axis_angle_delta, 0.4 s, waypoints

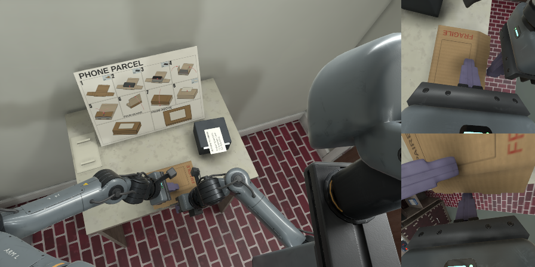R 307 149 820, -5 43 -90, 29 -86 -43, 0. L 369 171 856, 26 -52 -81, -94 -33 -9, 0. Base. Camera 94 154 1826, 45 -7 -89, 0 -100 8

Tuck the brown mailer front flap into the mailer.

right position: -0.3 -0.3 2.7; rotation: 0.30 -0.91 -0.30 5.6; gripper: 0.0
left position: -0.3 0.0 -0.7; rotation: 0.50 0.83 -0.25 0.7
base: 0.0 0.0 0.0
